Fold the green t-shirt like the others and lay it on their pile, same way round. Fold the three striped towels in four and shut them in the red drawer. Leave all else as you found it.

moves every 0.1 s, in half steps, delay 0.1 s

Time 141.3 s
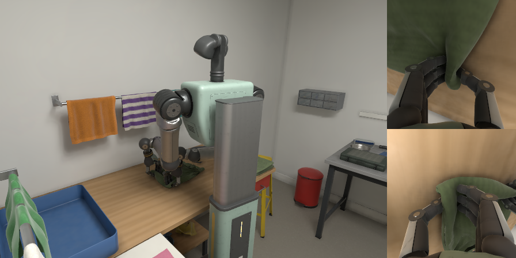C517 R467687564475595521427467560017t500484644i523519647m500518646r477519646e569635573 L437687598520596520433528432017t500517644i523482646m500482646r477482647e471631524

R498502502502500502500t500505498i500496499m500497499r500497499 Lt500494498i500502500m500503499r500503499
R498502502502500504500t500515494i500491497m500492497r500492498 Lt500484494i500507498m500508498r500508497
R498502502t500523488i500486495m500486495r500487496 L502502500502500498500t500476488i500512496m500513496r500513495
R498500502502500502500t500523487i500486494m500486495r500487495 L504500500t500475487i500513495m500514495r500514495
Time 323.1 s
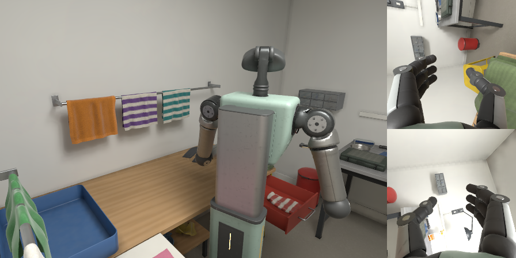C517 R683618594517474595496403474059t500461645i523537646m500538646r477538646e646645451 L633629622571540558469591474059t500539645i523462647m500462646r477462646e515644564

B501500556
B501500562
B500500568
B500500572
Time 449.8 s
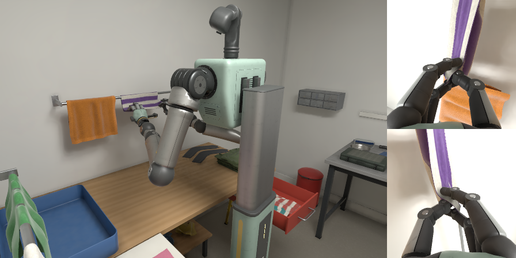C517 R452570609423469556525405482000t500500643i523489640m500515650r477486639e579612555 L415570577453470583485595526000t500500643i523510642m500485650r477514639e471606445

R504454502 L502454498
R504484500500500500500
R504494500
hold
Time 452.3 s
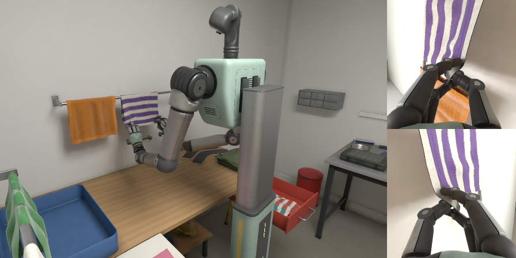C517 R441602622435441548548419465000t500500642i523489640m500515650r477486639e559610560 L404603589460441570471581551000t500499643i523510642m500485650r477514639e473608474

R490514514504500504500 L488514512
hold
R502498500500500502500
hold
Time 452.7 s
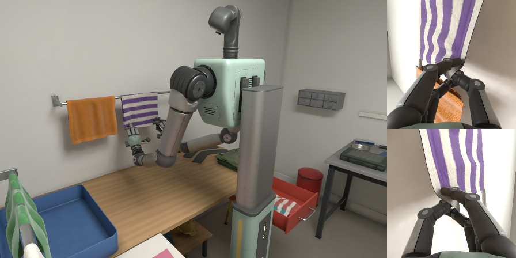C517 R439604624436438546550421463000t500500642i523489640m500515650r477486639e552608562 L402605592461438569469579553000t500499643i523510642m500485650r477514639e471606483

hold
hold
hold
hold
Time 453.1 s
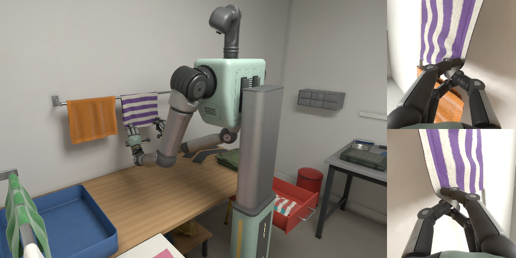C517 R439604624437438546550421464000t500500642i523489640m500515650r477486639e551608562 L402605591461439569469579553000t500499643i523510642m500485650r477514639e471606482

hold
hold
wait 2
R510490492 L508490492
R514482486t500517489i500501500m500475490r500503502 L514484486t500483489i500501499m500524490r500497502
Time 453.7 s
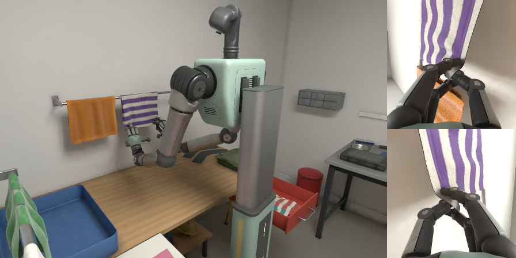C517 R439604624437438546550421464000t500500642i523489640m500515650r477486639e551608562 L402605591461439569469579553000t500499643i523510642m500485650r477514639e471606482

R514484486t500504497i500510504m500484494r500513505 L514484488t500496497i500492503m500516494r500488505
R510490492t500496502i500514506m500488496r500517507 L508490492t500504502i500488505m500512496r500484507
R506492498t500490503i500518506m500493497r500519506 L504492494t500510502i500484504m500508496r500482505
R504494498t500492503i500512504m500489496r500510504 L504492496t500507503i500490503m500512496r500491504
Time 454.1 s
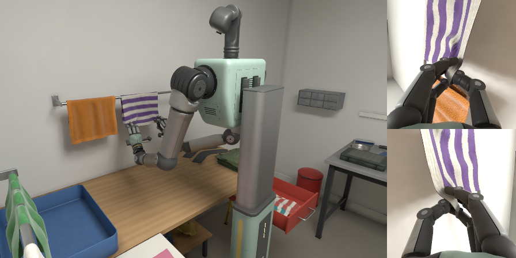C517 R441601622437438547550421464000t500498643i523498644m500514650r477498644e555609561 L404603589461439569469579553000t500501643i523502645m500486650r477503644e472607478

R504494496t500490502i500509502m500493496r500508502 L504494498t500510502i500492501m500509495r500492501
R506492496t500494501i500502500m500492496r500502500 L506494496i500497501m500508496r500497501
R506492496t500492500i500504500m500497496r500505500 L506492494t500509500i500495500m500503496r500494500
R506494496t500496500i500501500m500498498r500502500 L506492494t500504500i500499500m500503497r500498500
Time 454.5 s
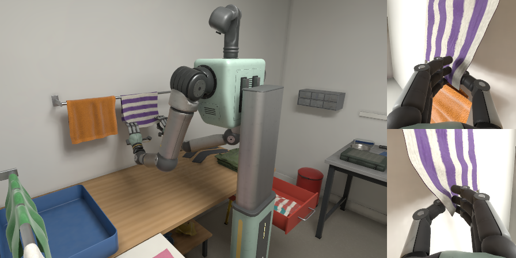C517 R441600622437438546550421463001t500488646i523508647m500507646r477507647e556609561 L404602588461439569469579553000t500512646i523493647m500494646r477494646e473608477

R506492496t500494499i500504500m500503499r500505500 L504492496t500506500i500496500m500497498r500495500
R506492496t500500499i500502500m500505501r500503500 L504492496t500500499m500495502r500497500
Rt500499499i500505500m500509502r500506500 Lt500502500i500494500m500490503r500494500
Rt500496500i500508500m500511502r500508500 Lt500504500i500492500m500489503r500492500
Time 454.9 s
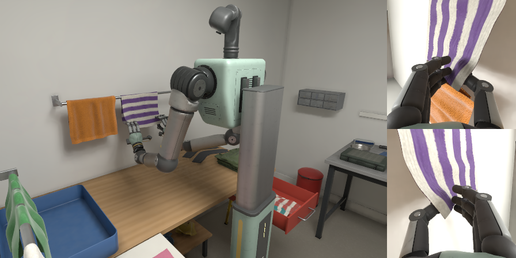C517 R442599621437438546550421464008t500483645i523511647m500509645r477511646e558610561 L405600588461439569469579553006t500516645i523489647m500492645r477489646e473608475

R502500498t500493500i500510500m500512501r500510500 L502502498t500508500i500490500m500488501r500490500
R502506498t500490500i500512500m500512501r500511500 L502506498t500510500i500488500m500488500r500488500
R502510498t500489500i500511500m500511500r500511500 L502508498t500511500i500489500m500488500r500489500
R502510500t500492500 L502508500i500492500m500492500r500492500
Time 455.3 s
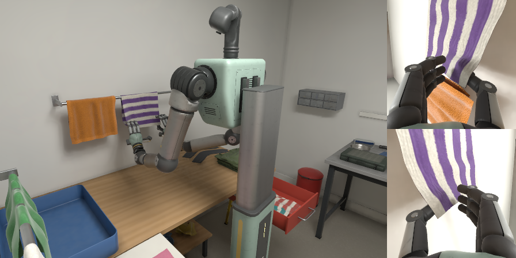C517 R442600621437438546550421463027t500477645i523522647m500522647r477522646e558610560 L405602587461439569469579553027t500523645i523478647m500479647r477478646e473608475

R502508500 L504508500
R504506500 L504508500
hold
R502500498 L502498498
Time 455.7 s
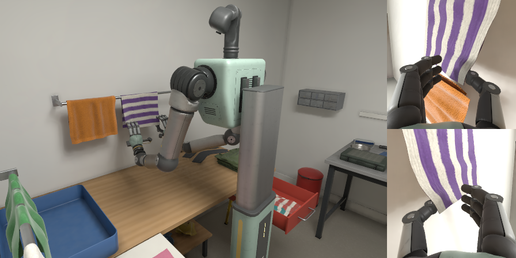C517 R442602621437438546550421464039t500471645i523528647m500528646r477528646e557610560 L405604588461439569469579553039t500529645i523472647m500472647r477472647e473608476

hold
hold
hold
R504498500
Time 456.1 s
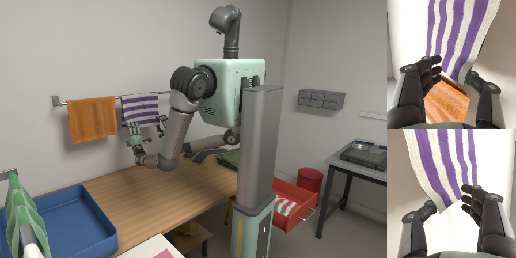C517 R442602621437438546550421464040t500470645i523528647m500528646r477528646e557610560 L405604587461439569469579553040t500530645i523472647m500472647r477472647e473608476

hold
hold
hold
hold
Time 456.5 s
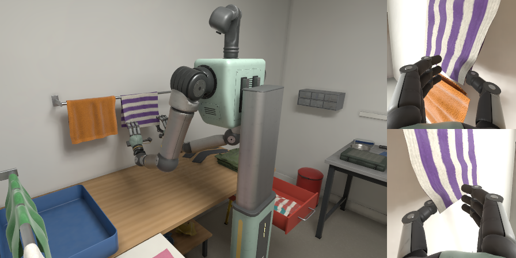C517 R442602621437438546550421464040t500470645i523528647m500528646r477528646e557610560 L405604587461439569469579553040t500530645i523472647m500472647r477472647e473608476

hold
hold
hold
hold
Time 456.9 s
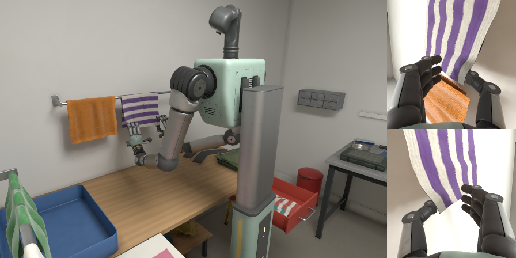C517 R442602621437438546550421464040t500470645i523528647m500528646r477528646e557610560 L405604587461439569469579553040t500530645i523472647m500472647r477472647e473608476

hold
hold
hold
hold
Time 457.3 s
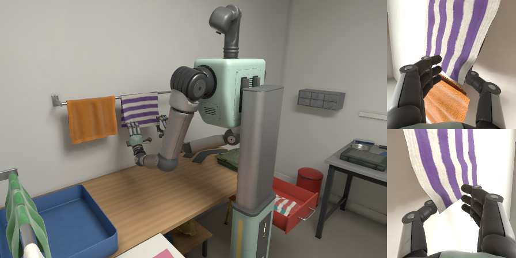C517 R442602621437438546550421464040t500470645i523528647m500528646r477528646e557610560 L405604587461439569469579553040t500530645i523472647m500472647r477472647e473608476

hold
hold
hold
hold
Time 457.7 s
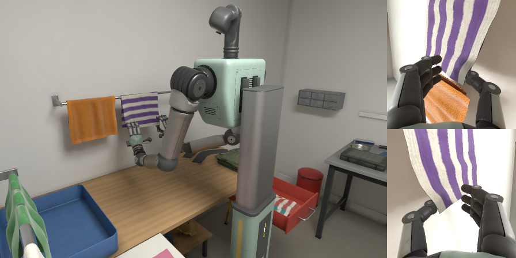C517 R442602621437438546550421464040t500470645i523528647m500528646r477528646e557610560 L405604587461439569469579553040t500530645i523472647m500472647r477472647e473608476

hold
hold
hold
hold
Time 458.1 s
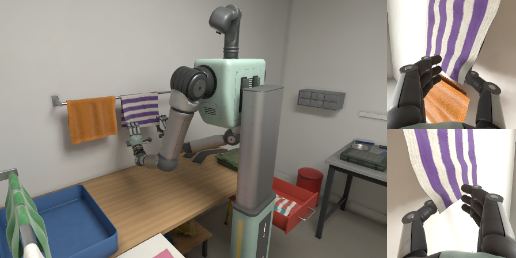C517 R442602621437438546550421464040t500470645i523528647m500528646r477528646e557610560 L405604587461439569469579553040t500530645i523472647m500472647r477472647e473608476

hold
R502500500 L502500500
R502504500 L502504500
R502506498 L502504500
R502504498 L502504498
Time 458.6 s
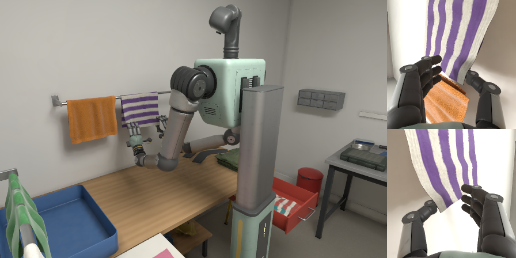C517 R442603621437438546550421464040t500470645i523528647m500528646r477528646e556609560 L405605588461439569469579553040t500530645i523472647m500472647r477472647e473608477

R502502500 L502502498
hold
hold
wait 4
R502502498 L502502498
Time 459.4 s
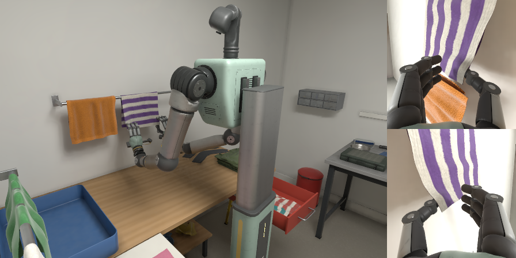C517 R442604621437438546550421464040t500470645i523528647m500528646r477528646e556609560 L405605588461439569469579553040t500530645i523472647m500472647r477472647e473608477

R502504498 L502506498
R502502500
hold
hold
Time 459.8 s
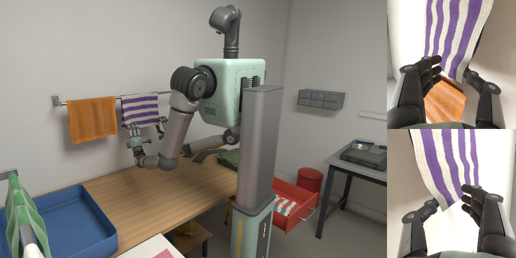C517 R442605621437438546550422463040t500470645i523528647m500528646r477528646e555609560 L405606587461439569469579553040t500530645i523472647m500472647r477472647e473608478

hold
hold
hold
hold
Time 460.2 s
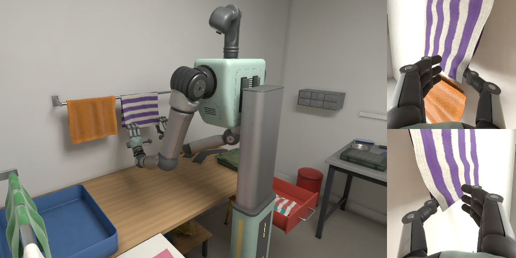C517 R442605621437438546550421464040t500470645i523528647m500528646r477528646e555609560 L405606587461439569469579553040t500530645i523472647m500472647r477472647e473608478

hold
hold
hold
hold
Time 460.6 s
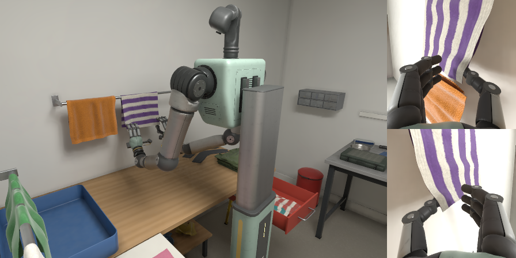C517 R442605621437438546550421464040t500470645i523528647m500528646r477528646e555609560 L405606587461439569469579553040t500530645i523472647m500472647r477472647e473608478

hold
hold
hold
hold
